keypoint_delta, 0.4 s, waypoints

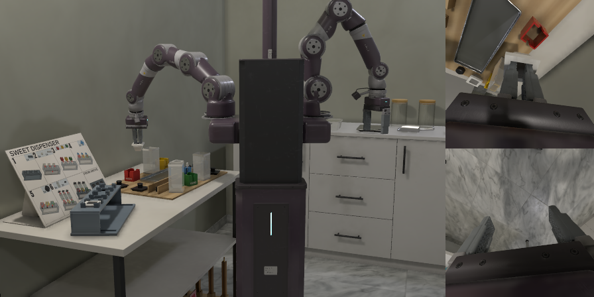R 587 293 1916, 0 100 0, -37 0 93, 94. L -398 402 2303, -2 98 21, -100 -1 -2, 13. Base. Camera 592, 0 19 98, 100 1 0

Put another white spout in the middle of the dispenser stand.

R500500499500500501500500501 L498447417482501485496501507 B500500500
